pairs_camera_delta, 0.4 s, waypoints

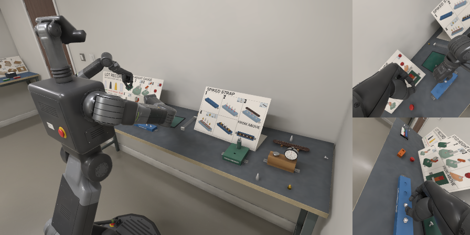R -211 29 1404, 7 89 46, -49 -37 79, 7, tips 15 32 124, 15 64 125, 7 43 71, -9 41 63, -21 39 57. L -318 -207 1339, 7 89 45, -79 32 -52, 0, tips 15 -41 124, 17 -54 126, 6 -44 70, -10 -40 62, -21 -39 57. Base. Camera 699, -7 -89 -45

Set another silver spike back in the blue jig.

R: position x=+72 y=-77 z=-110 rotation rx=+0.7 ry=+14.5 rz=+7.3 grip=+5 thumb thumb_x=+0 thumb_y=-4 thumb_z=+0 index index_x=+0 index_y=+1 index_z=+0 middle middle_x=+0 middle_y=+0 middle_z=+3 ring ring_x=-1 ring_y=+0 ring_z=+2 little little_x=+0 little_y=+0 little_z=+3 | L: position x=+127 y=+80 z=+42 rotation rx=+1.7 ry=+16.4 rz=+8.6 thumb thumb_x=+0 thumb_y=+4 thumb_z=+1 index index_x=-1 index_y=-3 index_z=+0 middle middle_x=+0 middle_y=+0 middle_z=+3 ring ring_x=+0 ring_y=+0 ring_z=+3 little little_x=+0 little_y=+0 little_z=+3 | base forward=+0 left=+0 turn_left=+0.0
